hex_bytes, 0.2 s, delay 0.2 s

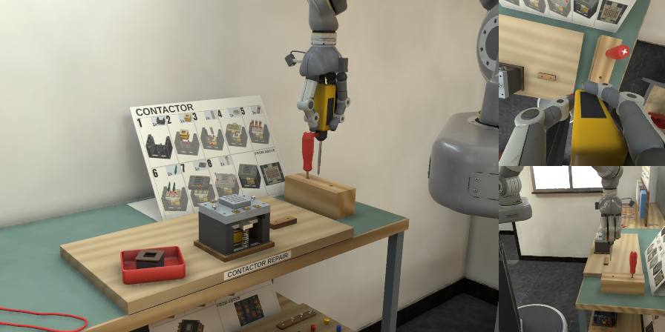R 169 224 1289, 0 100 1, 68 -1 73, 35, tips 0 -22 174, 30 11 175, 0 37 178, -30 12 175. Base. Camera 1321, 0 25 97, 100 -1 0

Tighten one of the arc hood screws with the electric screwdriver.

80D6B47DB7FC80A630DD7800800800800800800800800800800800800800800800
